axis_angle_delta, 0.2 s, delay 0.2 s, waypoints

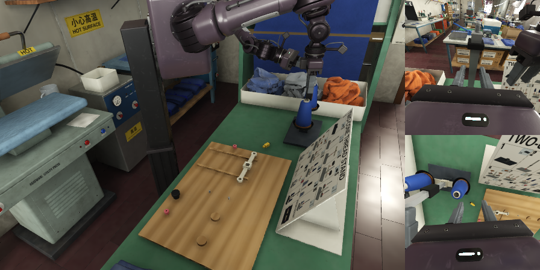R 504 -113 305, 0 -1 -100, -34 -94 1, 42. L 569 7 337, 78 -57 -25, -59 -81 0, 32. Base. Camera 12 -970 756, 6 82 -57, 99 -14 -9

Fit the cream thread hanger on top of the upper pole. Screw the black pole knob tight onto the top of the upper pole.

right position: -5.0 -2.3 -4.4; rotation: 0.56 -0.40 0.73 0.6; gripper: 5.3
left position: -2.4 1.6 0.5; rotation: 0.08 -0.98 -0.17 0.2; gripper: 4.8
base: 0.0 0.0 0.0
